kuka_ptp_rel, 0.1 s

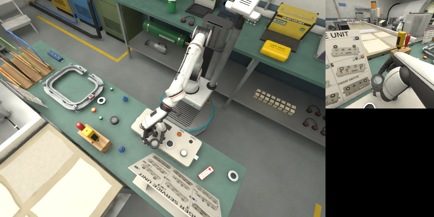R joints -12 1 100 -38 41 73, 717 113 111, 40 38 -84, 71 -70 2, 30, tips 21 32 176, 22 101 177, 9 64 89, -14 60 80, -31 60 72. Torso joints 272. Base. Camera 902 294 926, -41 -28 -87, -58 81 1

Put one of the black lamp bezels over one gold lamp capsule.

PTP_REL {A1 -2.63, A2 -1.13, A3 1.20, A4 -2.83, A5 1.49, A6 3.27}
GRIP(14.6)
